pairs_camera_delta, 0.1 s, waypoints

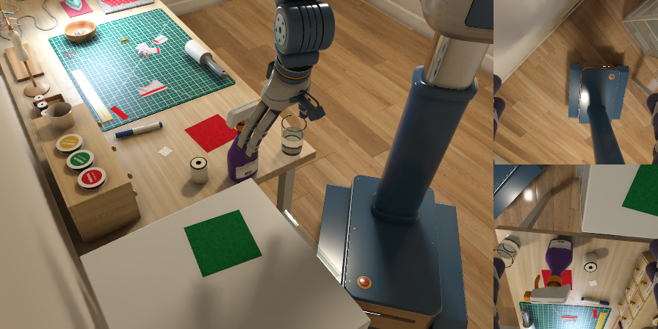R 55 -66 823, -11 56 82, -76 48 -43, 126, tips 0 -75 146, 12 74 147, -12 74 147. L 628 5 509, 0 69 72, -97 -17 16, 126, tips 0 75 145, 12 -74 147, -12 -74 147. Camera 859, 0 -69 -72

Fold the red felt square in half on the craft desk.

R: position x=-3 y=-5 z=+3 rotation rx=+0.5 ry=+1.6 rz=+2.4 | L: position x=+0 y=+1 z=-1 rotation rx=-0.1 ry=+0.0 rz=+0.0
